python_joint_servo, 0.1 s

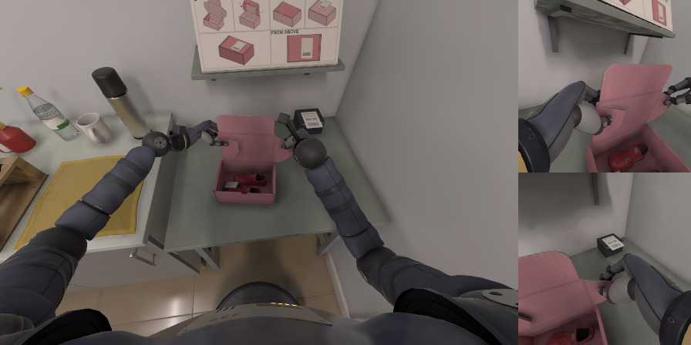R joints 20 13 -26 112 -6 -80 84, 590 -117 184, 43 44 -79, 73 -68 2, 0, tips 14 41 123, 23 51 125, 10 55 125, -10 43 56, -22 41 51. L joints 37 35 -41 85 86 -35 11, 621 87 185, 0 -77 -64, -96 19 -23, 2, tips 15 -36 123, 23 -56 123, 7 -50 126, -10 -43 56, -22 -42 51. Torso joints 770. Base. Head -3 54. Camera 123 -4 672, 59 -3 -81, -5 -100 0
right.servo_j([0.351, 0.226, -0.458, 1.963, -0.109, -1.403, 1.470])
right.gripper.move(0.000)
right.move_thumb(0.014, 0.041, 0.123)
right.move_index(0.023, 0.051, 0.125)
right.move_middle(0.010, 0.055, 0.125)
right.move_ring(-0.010, 0.043, 0.056)
right.move_little(-0.022, 0.041, 0.051)
left.servo_j([0.644, 0.615, -0.718, 1.489, 1.504, -0.608, 0.198])
left.gripper.move(0.002)
left.move_thumb(0.015, -0.036, 0.123)
left.move_index(0.023, -0.056, 0.123)
left.move_middle(0.007, -0.050, 0.126)
left.move_ring(-0.010, -0.043, 0.056)
left.move_little(-0.022, -0.042, 0.051)
torso.move(0.770)
base.move(0.000, 0.000, 0.000)
head.move(-0.053, 0.943)

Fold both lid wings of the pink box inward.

right.servo_j([0.380, 0.210, -0.500, 1.934, -0.169, -1.439, 1.557])
right.move_thumb(0.022, 0.063, 0.113)
right.move_index(0.020, 0.040, 0.120)
right.move_middle(0.005, 0.039, 0.116)
right.move_ring(-0.010, 0.043, 0.055)
left.servo_j([0.637, 0.640, -0.755, 1.542, 1.395, -0.542, 0.343])
left.gripper.move(0.000)
left.move_thumb(0.015, -0.055, 0.116)
left.move_index(0.022, -0.051, 0.122)
left.move_middle(0.004, -0.035, 0.116)
left.move_ring(-0.010, -0.043, 0.055)
head.move(-0.054, 0.943)
